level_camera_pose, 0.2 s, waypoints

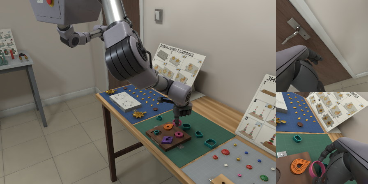R 172 549 811, 0 100 0, 33 0 94, 22, tips 15 21 124, 23 73 125, 5 44 70, -11 40 62, -27 38 56. L -209 456 1644, 0 100 0, -67 0 -74, 96, tips 15 12 123, 26 -105 124, 5 -106 125, -16 -106 122, -40 -102 103. Base. Camera 614, -1 44 90, 100 3 0
R543637453500600500533500594022t500500500i500500500m500500500r500500500l500500500 L448614661500600500433500426096t500500500i500500500m500500500r500500500l500500500 B500500500

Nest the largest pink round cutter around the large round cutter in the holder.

R543637444500600500517500598007t501504499i500497500m500500501
